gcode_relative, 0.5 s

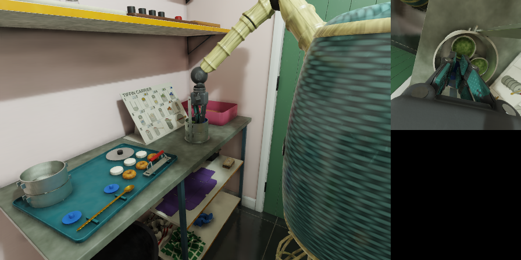R 640 -446 114, 0 1 -100, 100 3 0, 12. Base. Camera 192 504 471, 42 -83 -37, -90 -44 -3

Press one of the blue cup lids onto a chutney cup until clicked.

G91 G1 X-0.2 Y0.5 Z-19.3 A-0.4 B-0.2 C-0.1 S7.1
